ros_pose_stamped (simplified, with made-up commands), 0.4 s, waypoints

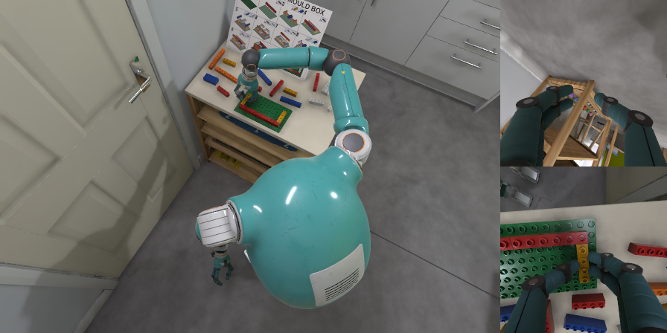R 575 -115 790, 6 5 -100, 86 50 8, 10, tips 0 -14 144, 12 13 146, -12 13 146. L 6 320 234, -68 31 -66, 1 -90 -43, 30, tips 0 24 146, 12 -23 147, -12 -23 147. Base. Camera -109 263 1828, 35 -21 -91, -48 -88 2
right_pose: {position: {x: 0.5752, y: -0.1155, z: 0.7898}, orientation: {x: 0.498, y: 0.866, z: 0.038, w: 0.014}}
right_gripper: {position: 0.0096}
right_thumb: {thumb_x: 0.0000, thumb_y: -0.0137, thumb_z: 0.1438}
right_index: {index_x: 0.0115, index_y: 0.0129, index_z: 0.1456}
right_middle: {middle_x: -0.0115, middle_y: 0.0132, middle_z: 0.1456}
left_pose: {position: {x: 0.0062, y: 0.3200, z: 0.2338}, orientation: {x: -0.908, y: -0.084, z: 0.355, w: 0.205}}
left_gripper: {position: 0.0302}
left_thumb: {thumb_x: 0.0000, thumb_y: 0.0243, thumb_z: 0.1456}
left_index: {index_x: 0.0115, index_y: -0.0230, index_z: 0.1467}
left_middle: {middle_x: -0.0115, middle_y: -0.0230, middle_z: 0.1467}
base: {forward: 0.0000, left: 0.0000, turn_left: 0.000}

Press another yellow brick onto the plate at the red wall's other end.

right_pose: {position: {x: 0.5753, y: -0.1155, z: 0.7965}, orientation: {x: 0.498, y: 0.866, z: 0.036, w: 0.012}}
right_gripper: {position: 0.0178}
right_thumb: {thumb_x: 0.0000, thumb_y: -0.0186, thumb_z: 0.1441}
right_index: {index_x: 0.0115, index_y: 0.0166, index_z: 0.1458}
right_middle: {middle_x: -0.0115, middle_y: 0.0169, middle_z: 0.1458}
left_pose: {position: {x: 0.0068, y: 0.3202, z: 0.2339}, orientation: {x: -0.908, y: -0.084, z: 0.355, w: 0.205}}
left_gripper: {position: 0.0300}
left_thumb: {thumb_x: 0.0000, thumb_y: 0.0243, thumb_z: 0.1449}
left_index: {index_x: 0.0115, index_y: -0.0230, index_z: 0.1462}
left_middle: {middle_x: -0.0115, middle_y: -0.0230, middle_z: 0.1462}
